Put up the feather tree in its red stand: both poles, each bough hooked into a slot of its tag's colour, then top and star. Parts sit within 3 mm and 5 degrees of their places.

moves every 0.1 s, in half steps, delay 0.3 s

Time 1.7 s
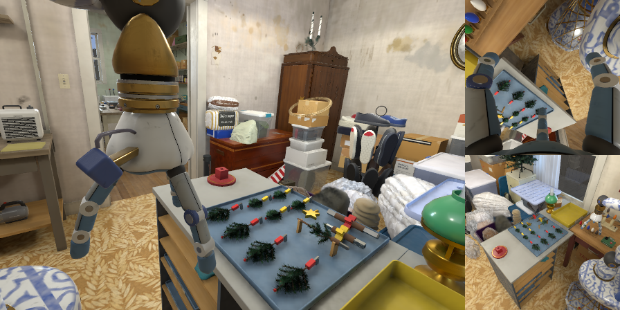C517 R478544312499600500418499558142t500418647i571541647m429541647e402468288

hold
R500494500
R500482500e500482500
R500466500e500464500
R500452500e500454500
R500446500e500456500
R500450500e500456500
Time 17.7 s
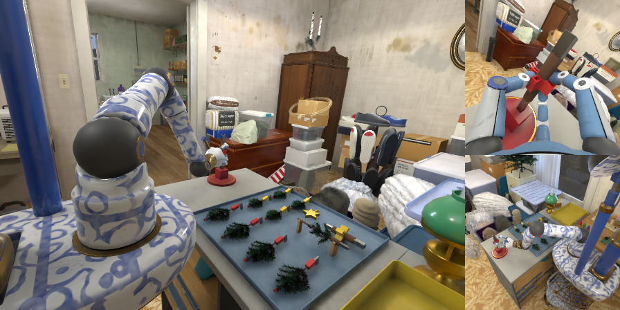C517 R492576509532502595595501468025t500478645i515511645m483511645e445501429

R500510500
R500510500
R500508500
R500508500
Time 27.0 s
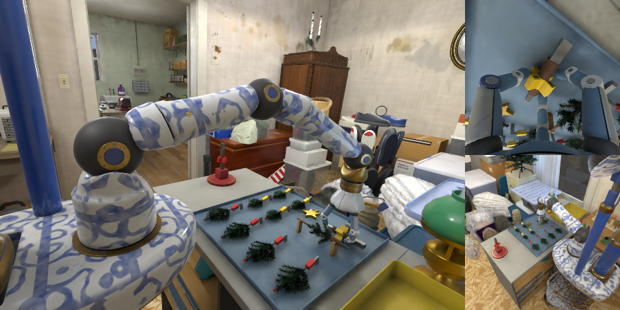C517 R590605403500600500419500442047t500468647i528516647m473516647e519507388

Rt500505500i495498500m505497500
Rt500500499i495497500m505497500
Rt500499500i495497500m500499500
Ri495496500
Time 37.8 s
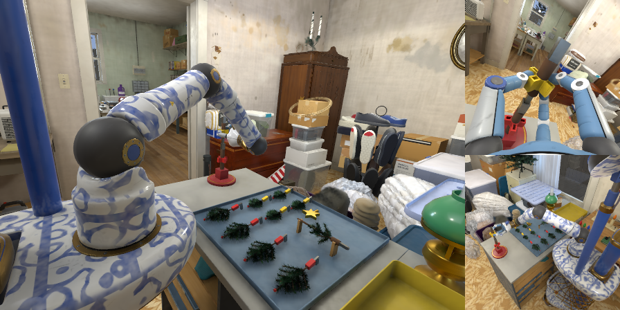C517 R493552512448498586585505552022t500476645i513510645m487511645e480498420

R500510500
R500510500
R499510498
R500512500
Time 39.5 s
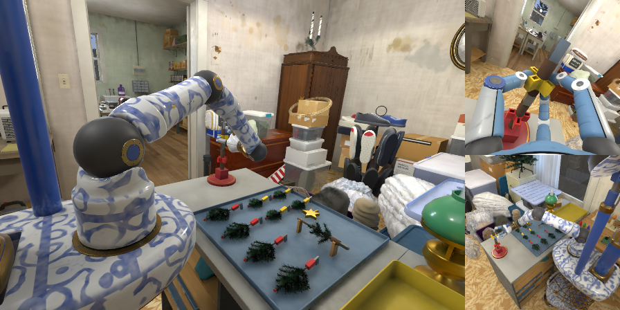C517 R493558511447499585585504552025t500474646i514511646m487512646e482502421

Rt500487501i516507500m485506501
Rt500491501m487505501
Rt500497501m493502501
Rt500502500i503501500
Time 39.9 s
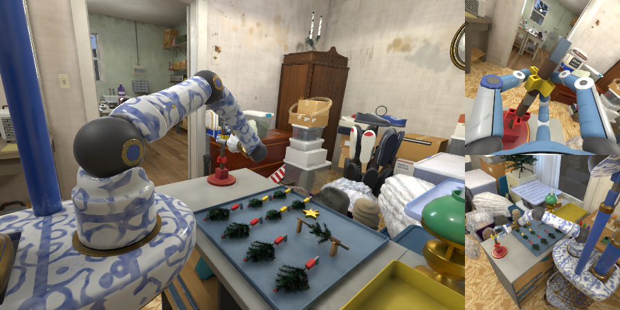C517 R493558511447499585585504552039t500468646i521514646m480515646e482502421

Rm498500500
Rt500502500
hold
hold
R507500490t500494500i505503500m494503500
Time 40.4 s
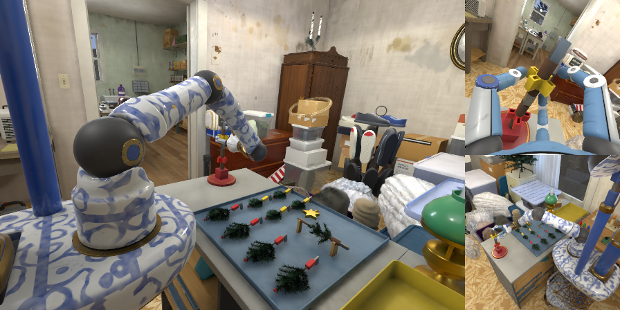C517 R493558511447499585585504552056t500464647i531518646m469518647e482502421

R515500477t500493500i506503500
R524498461498504497500
R527498449494508492500t500499500i502501500m498501500
R520498452487518478500t500495500i505503500m495503500
R509498461477528460500t500489500i510505500m490506500e434412483
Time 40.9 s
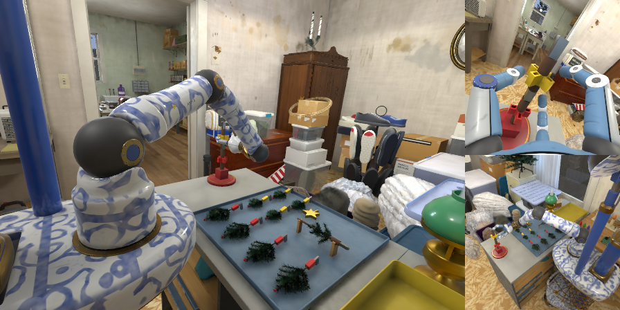C517 R495558508448499585585504552066t500459647i535520646m465520646e482502421

R496500466472536444500t500487500i512507500m488507500e399398479
R489506464468538432500e380400470
R484514457465534424500e375414462
R481518452465528420500t500498500e372434461
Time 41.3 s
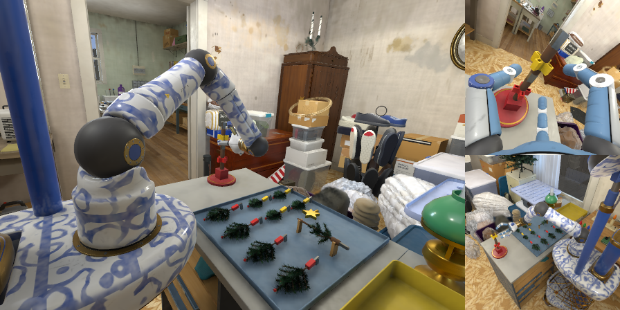C517 R499559499464519591592491538081t500451647i542524646m458524647e477489417

R480526451462520419500e372458468
R481530452460514420500e366488480
R488530455458510420500e355516490
R494524457456506421500e344548495
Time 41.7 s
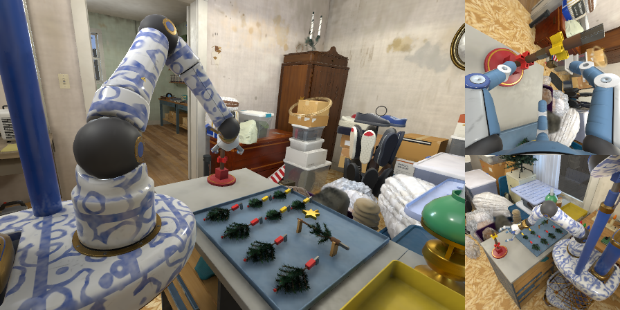C517 R497563490503549587583450525096t500444647i548528646m451528647e452472411

R501514460455502419500
R504504460453502420500
R499502457449502428500
R492512447440502440500
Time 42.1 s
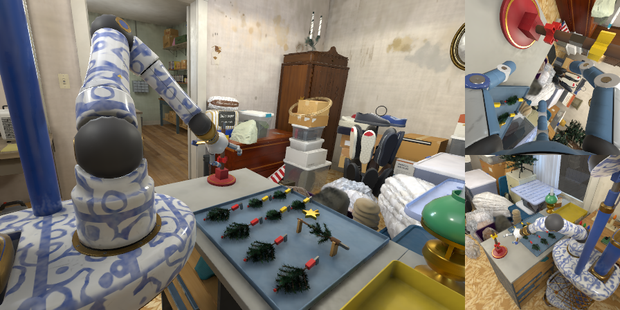C517 R497570479539561569547423542096t500444647i549528646m451528646e424474409

R485536427428500465500
R479558409419496494500
R482562402420486518500
R485556403425476536500
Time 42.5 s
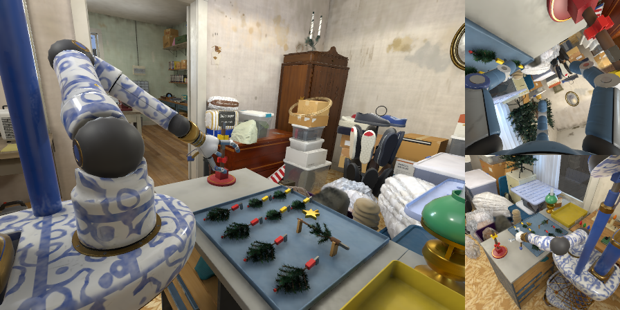C517 R497572467567560544512433573096t500444647i549528646m451528646e398489405

R489542412439466549500e720394474
R494528423452460554500e706426461
R500522434463454556500e687456455
R504522440473450559500e668480454
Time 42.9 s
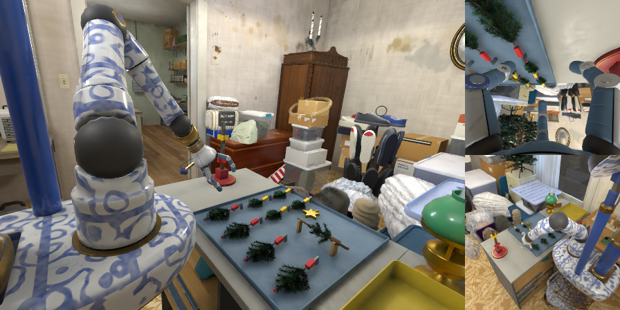C517 R493585446553584513505482598096t500444647i549528646m451528646e422470404

R505518452483456552500e637498459
R504512468492466540500e604506467
R503506483496478525500e567508480
R501504494
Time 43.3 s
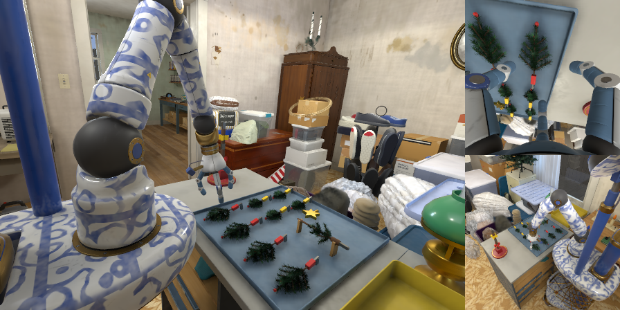C517 R491591432515599501475503597096t500444647i549528646m451528646e459459395

hold
hold
R502500499
R502506496
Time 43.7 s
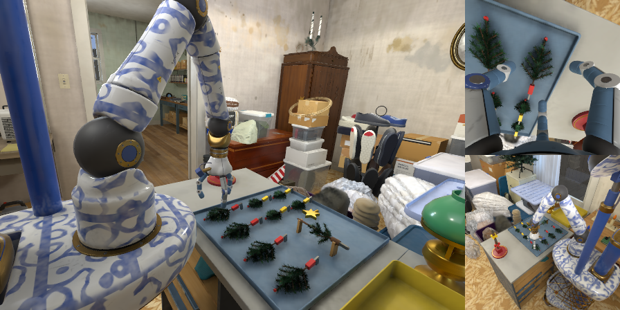C517 R491592429500600500462501592096t500444647i549528646m451528646e473460391

R500516493500498500500
R503532490500496500500
R505544489500496500500
R503550490
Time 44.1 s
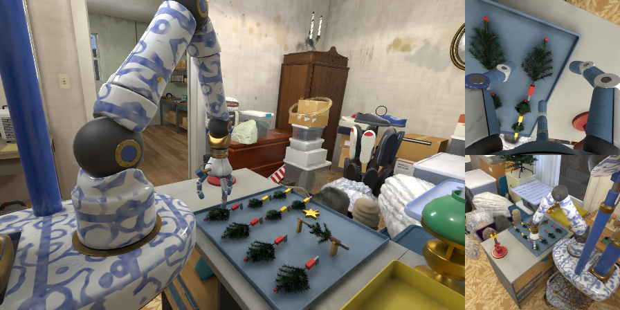C517 R491593428500600500462500592096t500444647i549528646m451528646e474461391

R499548496
R499536498
R500524500
R500512500
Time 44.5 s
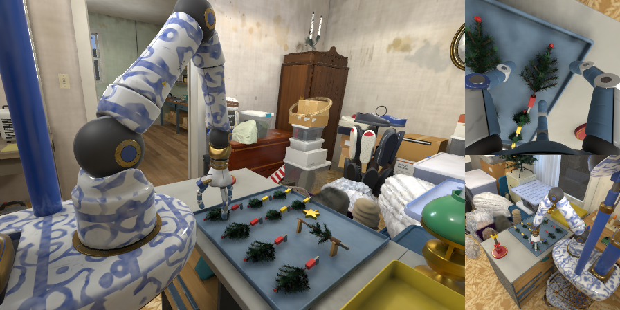C517 R492602426500600499460501592096t500444647i549528646m451528646e477465395

R500504500
hold
Rt500503500i497498500m503499500
Rt500505500i495497500m505497500
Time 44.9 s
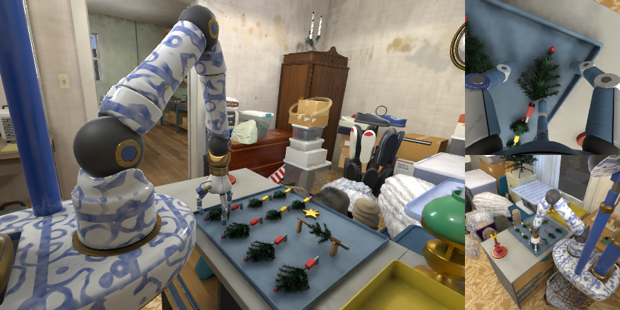C517 R492607426500600499460501592096t500444647i549528646m451528646e479469399

Rt500505500
Ri495497501m504497500
Rt500503500i495497501m504497500
Rt500504500m504497500
Rt500504500i496497500m504498500
Rt500505500i496497500m505498500
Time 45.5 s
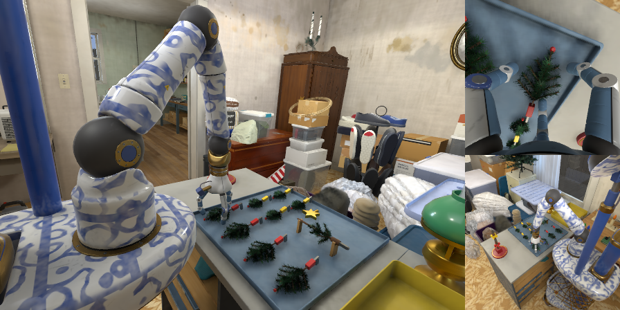C517 R492607426500600500460500592086t500449647i544525646m456525646e479469399

Rt500499500i496497500m500501500
Rt500500499i499500500m500499500
Rt500504499i495498499m505496499
Rt500509499i492496498m510494499
